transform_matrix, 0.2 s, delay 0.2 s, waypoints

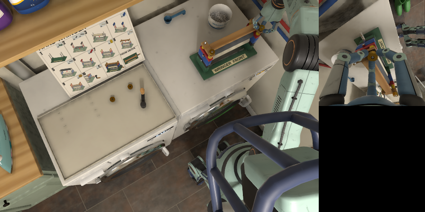R 450 -376 201, 1 0 -100, -52 86 0, 23, tips 0 -18 146, 18 10 146, -17 10 146. Base. Camera 125 349 1125, 25 -15 -96, -51 -86 0
matrix: -0.855 -0.518 0.007 0.450 -0.518 0.855 0.002 -0.376 -0.007 -0.002 -1.000 0.201; gripper: 0.023; thumb: 0.000 -0.018 0.146; index: 0.018 0.010 0.146; middle: -0.017 0.010 0.146
base: 0.000 0.000 0.000

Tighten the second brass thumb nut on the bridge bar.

matrix: -0.858 -0.514 0.005 0.450 -0.514 0.858 0.002 -0.376 -0.006 -0.001 -1.000 0.200; gripper: 0.004; thumb: 0.000 -0.005 0.139; index: -0.003 -0.001 0.135; middle: 0.002 0.000 0.134
